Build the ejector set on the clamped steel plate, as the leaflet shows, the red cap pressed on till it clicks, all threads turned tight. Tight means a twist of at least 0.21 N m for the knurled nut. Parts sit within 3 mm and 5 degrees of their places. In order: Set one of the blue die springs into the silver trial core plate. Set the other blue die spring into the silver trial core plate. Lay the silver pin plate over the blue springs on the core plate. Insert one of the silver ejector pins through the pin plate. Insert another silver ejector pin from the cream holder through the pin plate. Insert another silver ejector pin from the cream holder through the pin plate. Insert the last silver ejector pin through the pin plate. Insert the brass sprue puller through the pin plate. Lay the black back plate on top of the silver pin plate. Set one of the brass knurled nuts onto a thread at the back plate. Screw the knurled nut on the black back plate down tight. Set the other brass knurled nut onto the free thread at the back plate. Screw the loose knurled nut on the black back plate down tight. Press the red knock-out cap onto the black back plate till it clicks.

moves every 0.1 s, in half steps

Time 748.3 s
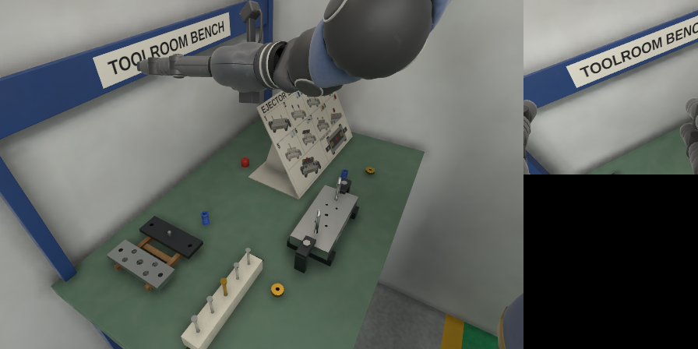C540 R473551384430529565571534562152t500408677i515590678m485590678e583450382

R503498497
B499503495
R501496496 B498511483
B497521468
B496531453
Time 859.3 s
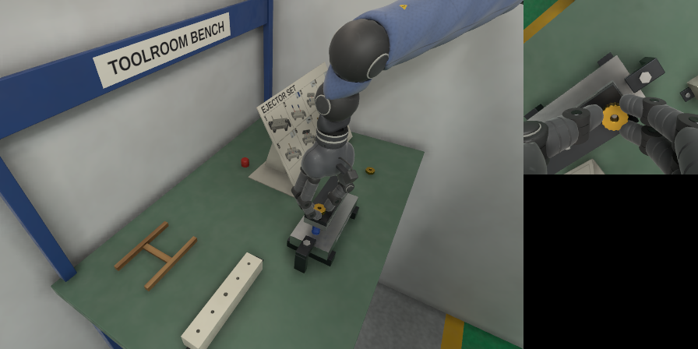C540 R533627378500600500404500473017t500481676i515518677m485521677e630516420

R502498492500590498500e500504502
R499498494500590498500e498508502
R497498493502590498500e497508503
R499498494502576500500e499488496
R499498494500558500500e500476490
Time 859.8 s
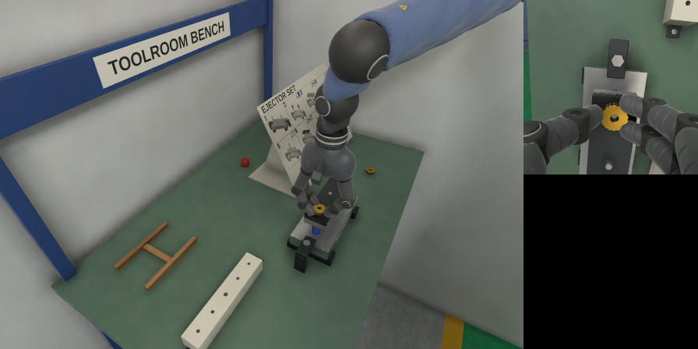C540 R533627377500600500415500553017t500481676i515518677m485521677e629515420

R499498496500534500500
hold
R501498496
hold
Rt500512495i500491497m500486495
Rt500505498i500497499m500495498
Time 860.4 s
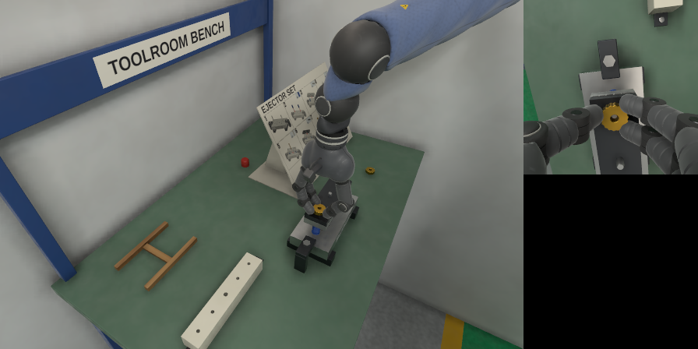C540 R533627377499600500424499565017t500480676i515518677m485521677e629513419

R501496496500496500500t500499500i500501500m500501500
R501494496500478500500t500498500i500502500m500502500
R502494498500458500500t500497500i500503500m500503500e503492497
R502494498500434500500t500496500i500503500m500503500
R502494498500416500500t500494500i500506500m500505500
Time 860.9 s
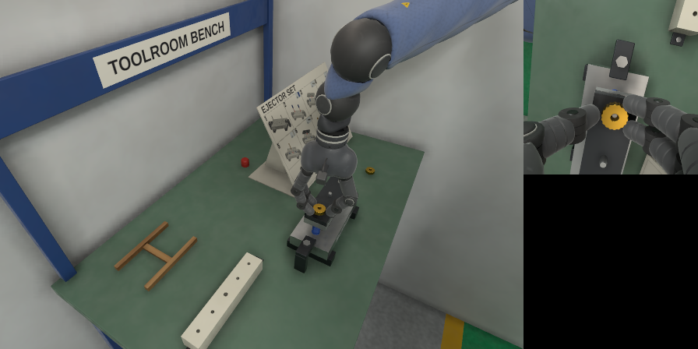C540 R533627377500600500404500530026t500476676i515523677m485526677e629511418

R502496500500410500500m500506500e505492497
R502498502500408500500t500496501m500504501
R502498500500408500500m500500501e503492497
R502496500500408500500
R500496502500408500500i500500501e503492497
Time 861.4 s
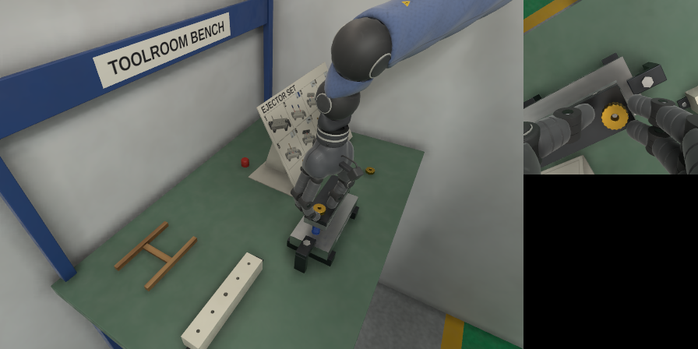C540 R534626378500600500417500445035t500471677i515527678m485529678e630508417

R500498502500408500500
R498498502500408500500m500499500e499490496
R498496500500408500500
R498496500500408500500e499490496
R496498499500406500500
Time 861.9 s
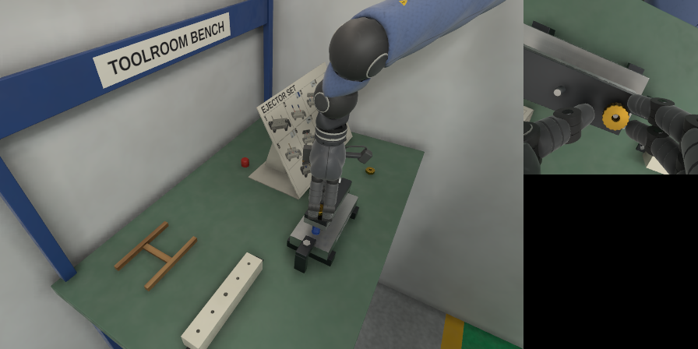C540 R533626380500600500491500400034t500471677i515527678m485528678e629505415

R496498499500406500500e497488493
R497498497500408500500
R497496497500408502500e499488494
R497496497500408502500
R497496495500408500500e495488493
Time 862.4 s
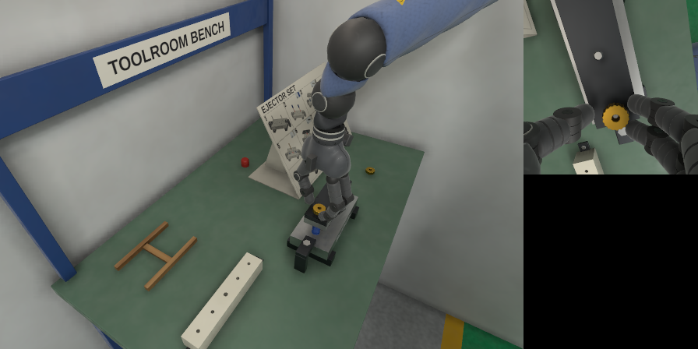C540 R532626380500600500572500431034t500471677i515527678m485528678e628501413

R497498493500406500500
R495498493500406500500e497488493
R497498493500404500500
R499496494500404500500e498484489
R499496494498404502500
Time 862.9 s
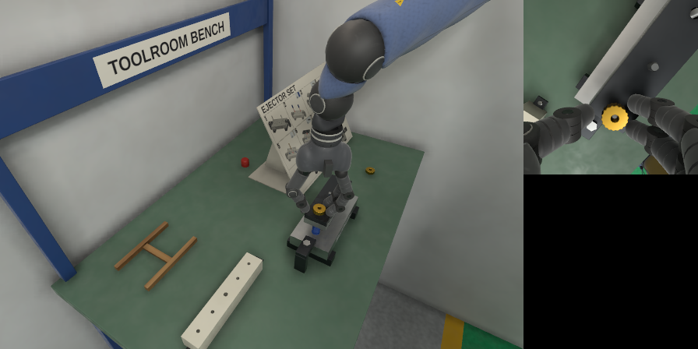C540 R531627379500600500599500515034t500471677i515527678m485528678e626496409

R500496492498402500500e498486491
R499498494500402500500e494482489
R500498492500404502500
R504498493500404502500e502488492
R503496495500404500500e498484489
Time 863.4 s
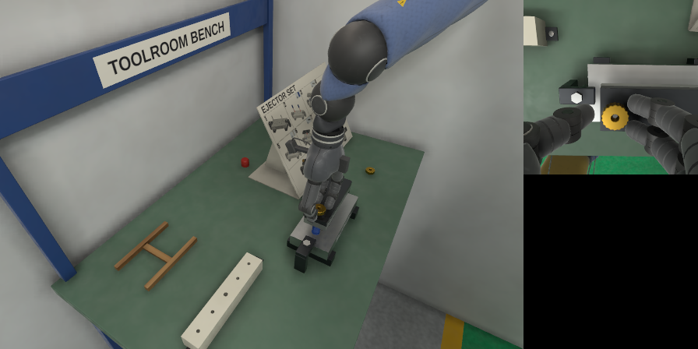C540 R531627377500600500554500584034t500471677i515527678m485528678e625491406

R503496495500404500500
R503498495500404500500e500488492
R505500497498406500500
R505500497498418500500e506510510
R503500497500432502500e513544534
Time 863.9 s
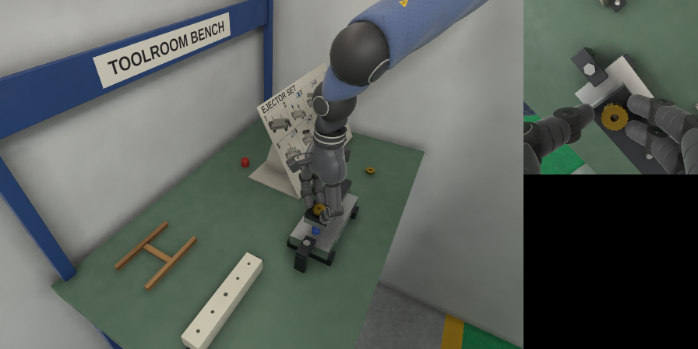C540 R532627377500600500464500593034t500471677i515527678m485528678e625488404

R503500497500456502500e512550538
R502498498500482500500
hold
R499496494
hold
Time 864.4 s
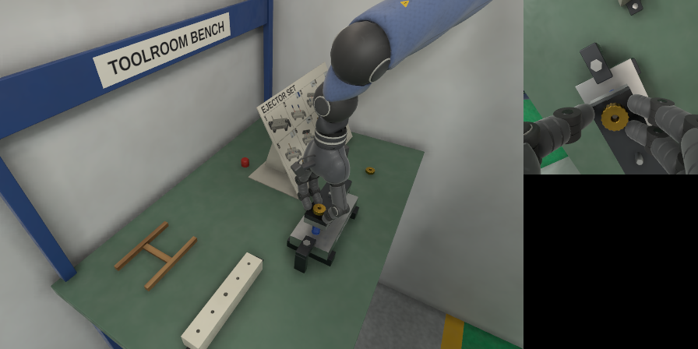C540 R532627377500600500451500587034t500471677i515527678m485528678e626494408

hold
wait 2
R500498498
hold
hold
Rt500502500i500498500m500499500
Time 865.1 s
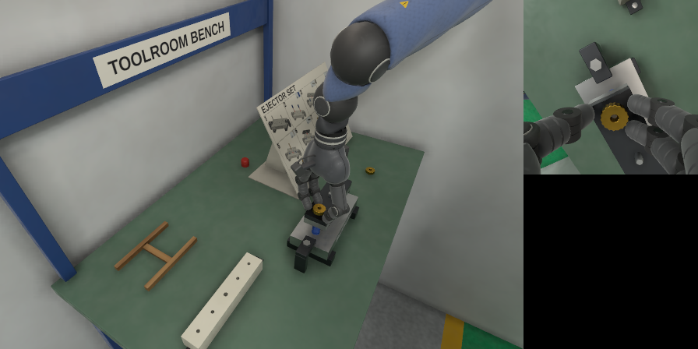C540 R533627377500600500451500587034t500471677i515527678m485528678e626494408

R502496498t500506500i500494500m500495500e506520511
R502496500m500495500e508528518
R502498500500502500500t500506500i500494500m500495500e506528518
R500498498500506500500t500506500i500494500m500495500e503524515
R498498498500516500500t500501500i500499500m500495500e501520513
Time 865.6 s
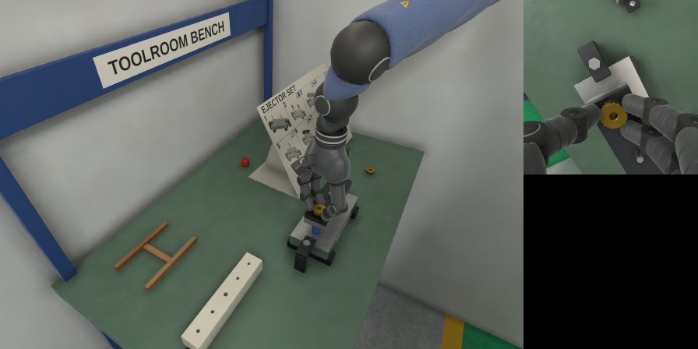C540 R533627378500600500454500589021t500478677i515521679m485521678e628499411

R498498498500530500500t500502499i500498499m500499499
R498498498502556500500t500509496i500493497m500495498
R498498498502582498500t500517493i500488495m500491496e498516508
R497498497500592498500t500521491i500485494m500486495
R497496497500594500500e504518511
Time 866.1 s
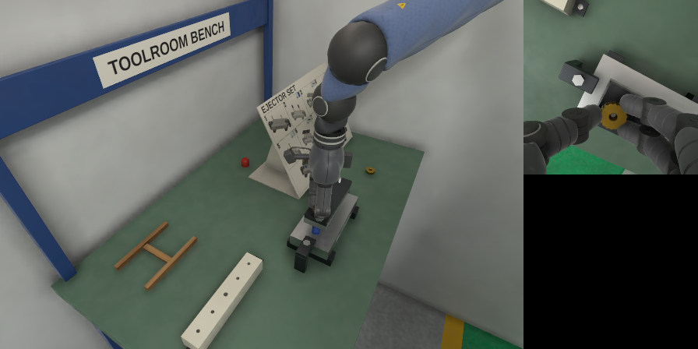C540 R532627378500600500520500598016t500480676i515519677m485518677e627503413

R498496500502594500500t500519492
R498496500502594500500e500516508
R498496502502594500500i500486495m500488496
R498496502500594500500
R500496502500594500500e502516509
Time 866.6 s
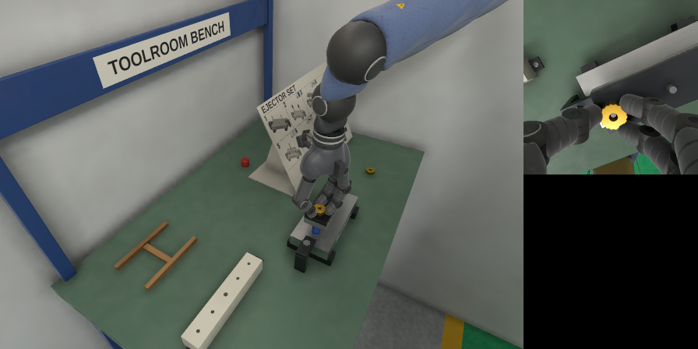C540 R532627378500600500589500545016t500480676i515519677m485518677e628507416

R500496502502592498500e498494498
R500496502502590498500e500496498
R502496502500592500500
R502496502500594500500e506516510
R502496502502594498500
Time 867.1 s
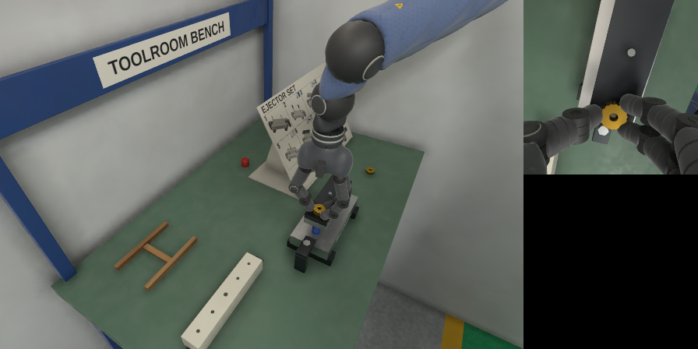C540 R532627379500600500591500459016t500480676i515519678m485519677e628508416

R502496500502594498500
R504496501502594500500e508516508
R504496501502594500500
R504496501500594498500e507514508
R504496499500594498500
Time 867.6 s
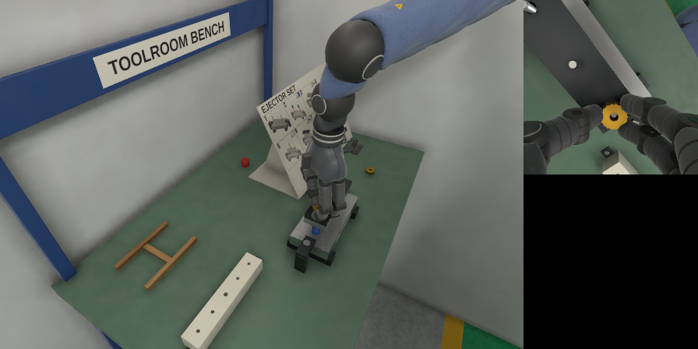C540 R532627379500600499524499403016t500481676i515519678m485519678e628512418

R504496499502594498500e506514510
R504496499502594500500
R505496497502594500500e507514508
R505496497500592498500
R503496497500592498500e503514507
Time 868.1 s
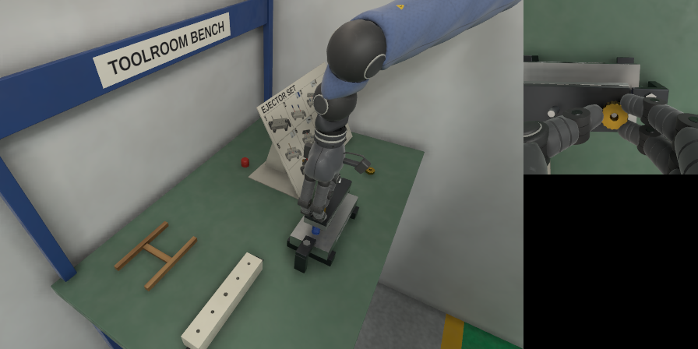C540 R533628379500600499439500421016t500481676i515519678m485519678e629515420

R503496495502594498500
R503496495502594498500e505512507
R503496495500594500500
R501496494500594500500t500517493m500486495e503514505
R501496496500594498500
